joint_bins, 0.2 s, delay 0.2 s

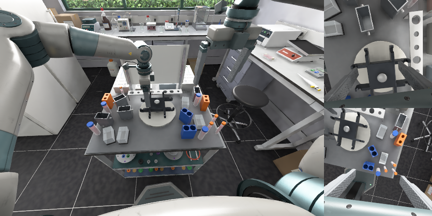R joints 127 51 -97 120 -59 97 -111, 456 -256 364, 0 0 -100, 0 -100 0, 128. L joints 108 13 -112 91 -72 72 -22, 616 4 160, 1 -1 -100, 100 -6 1, 116. Torso joints 727. Base. Camera 134 -13 600, 66 -9 -75, -14 -99 0

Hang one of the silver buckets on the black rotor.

128 128 128 128 128 128 128 255 128 146 124 139 123 127 126 231 128 128 128 128
